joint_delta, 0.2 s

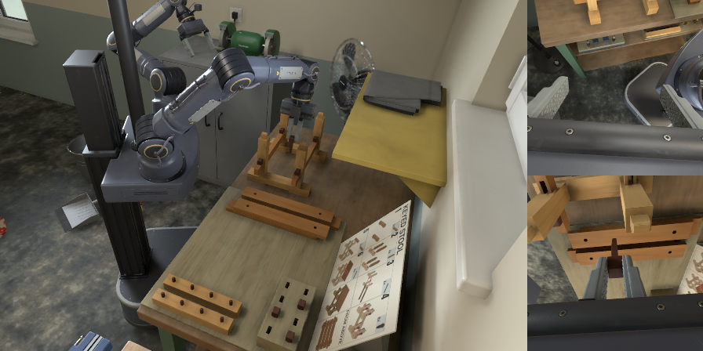R joints -8 45 22 73 -41 91 -24, 512 -121 261, -13 -23 -96, 88 -47 0, 17. L joints -45 -66 -31 111 -31 99 -39, 191 383 376, 43 -44 -79, -71 -70 0, 110. Torso joints 564. Base. Camera 265 -1164 928, 11 77 -62, 99 -10 5

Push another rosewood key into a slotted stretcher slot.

R449581493403496521515483 L500500500500500500500500
